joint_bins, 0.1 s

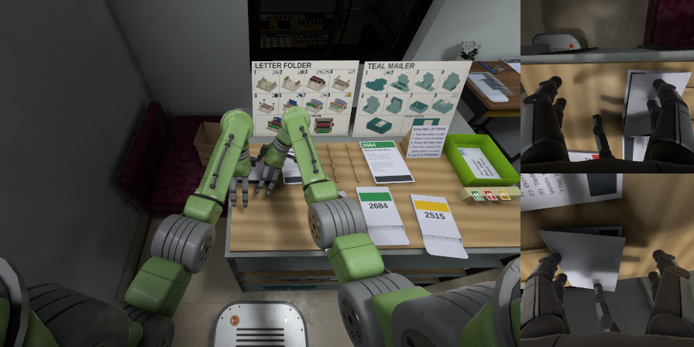R joints -11 16 50 33 66 -124 -122, 569 -8 57, -11 37 -92, -99 -1 11, 126, tips 18 -74 146, 18 74 147, -18 74 147, -18 -74 146. L joints -17 1 69 34 56 -141 -111, 515 64 73, -10 1 -99, 99 -5 -10, 126, tips 18 74 146, 18 -74 146, -18 -74 147, -18 73 147. Torso joints 745. Base. Head 0 55. Camera 107 1 730, 57 0 -82, 0 -100 0

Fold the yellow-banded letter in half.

128 128 126 129 127 130 126 255 128 128 128 128 128 128 128 128 128 128 128 128 126 146 112 125 114 133 125 255 128 128 128 128 128 128 128 128 128 128 128 128 128 128 128 128 128 128
